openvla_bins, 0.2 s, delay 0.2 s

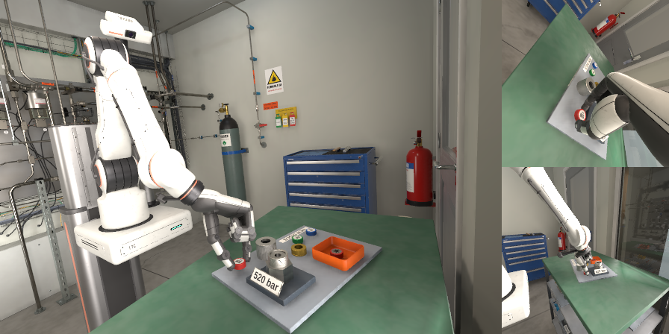R -31 230 621, 30 95 -12, 78 -17 61, 14, tips 21 40 177, 22 88 179, 9 62 95, -14 58 84, -30 58 76. Base. Camera 364, -10 -98 -14

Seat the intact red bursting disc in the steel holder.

145 107 114 128 127 128 0 128 130 127 127 128 128 128 128 129 128 128 128 128 128 128 128 128 128
